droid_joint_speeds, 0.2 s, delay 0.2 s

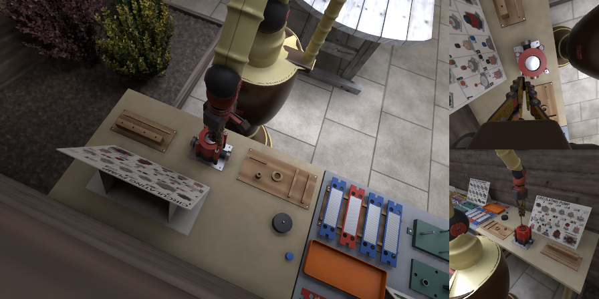R joints -1 -5 34 111 1 40 102, 462 10 1019, 1 2 -100, -98 22 0, 4. Torso joints 257. Base. Camera 827 124 1756, -41 -9 -91, -39 92 8

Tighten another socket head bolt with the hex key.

[0.00, 0.01, -0.04, -0.03, -0.01, 0.10, -0.03, 1.00, 0.000, 0.000, 0.000, 0.00]
